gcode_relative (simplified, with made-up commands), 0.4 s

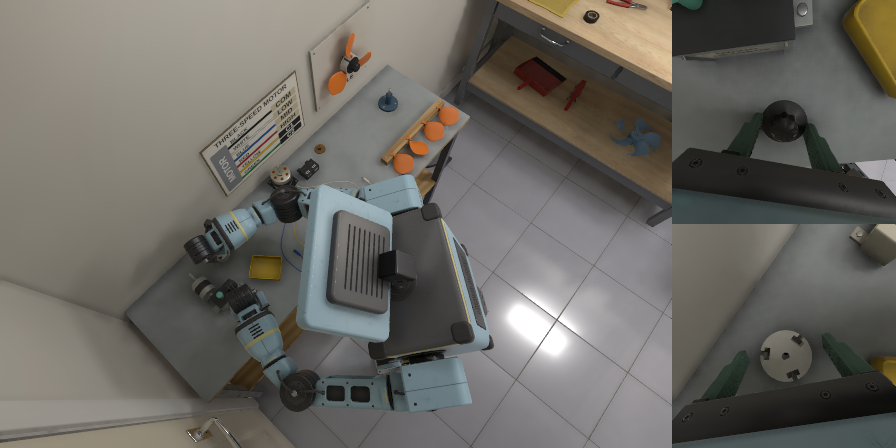R 646 -305 38, 0 -34 -94, -100 0 1, 98. L 527 -65 18, 1 0 -100, -94 -35 -1, 56. Base. Camera 251 244 1406, -3 -39 -92, -99 14 -3

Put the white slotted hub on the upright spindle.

T1 G91 G1 X0.4 Y-0.6 Z-13.4
